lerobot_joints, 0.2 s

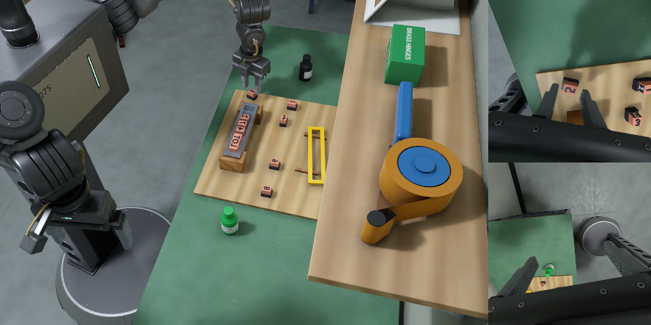R joints 153 35 -127 115 -74 45 -130, 429 -292 377, 1 0 -100, -94 -34 -1, 110. L joints 110 75 -125 125 -74 -5 38, 357 468 58, 0 0 -100, 99 -16 0, 37. Torso joints 749. Camera 846 -512 1070, -29 54 -79, 90 45 -3
{"right_j1.pos": 152.6, "right_j2.pos": 35.4, "right_j3.pos": -127.1, "right_j4.pos": 115.2, "right_j5.pos": -74.1, "right_j6.pos": 45.0, "right_j7.pos": -130.4, "right_grip.pos": 100, "left_j1.pos": 110.0, "left_j2.pos": 75.0, "left_j3.pos": -124.9, "left_j4.pos": 124.7, "left_j5.pos": -74.3, "left_j6.pos": -4.6, "left_j7.pos": 38.1, "left_grip.pos": 33, "t1.pos": 748.6}

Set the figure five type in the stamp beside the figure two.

{"right_j1.pos": 152.6, "right_j2.pos": 35.4, "right_j3.pos": -127.1, "right_j4.pos": 115.2, "right_j5.pos": -74.1, "right_j6.pos": 45.0, "right_j7.pos": -130.4, "right_grip.pos": 100, "left_j1.pos": 107.9, "left_j2.pos": 74.7, "left_j3.pos": -125.3, "left_j4.pos": 123.8, "left_j5.pos": -72.3, "left_j6.pos": -6.1, "left_j7.pos": 36.8, "left_grip.pos": 33, "t1.pos": 748.6}
